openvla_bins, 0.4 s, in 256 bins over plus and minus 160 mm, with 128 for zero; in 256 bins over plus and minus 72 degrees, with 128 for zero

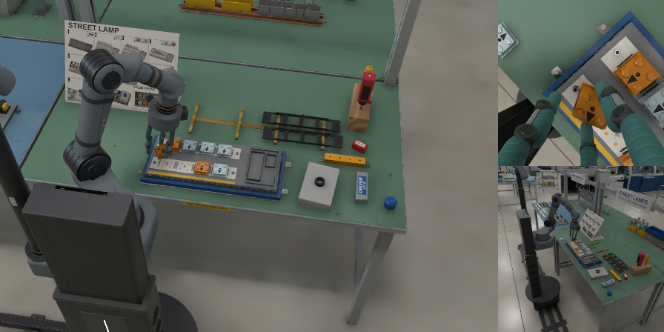R -295 -56 1804, -23 61 76, 15 -75 64, 50. Base. Camera 1453, 3 -65 -76

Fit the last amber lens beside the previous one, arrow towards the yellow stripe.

173 142 130 116 149 166 89 128 128 128
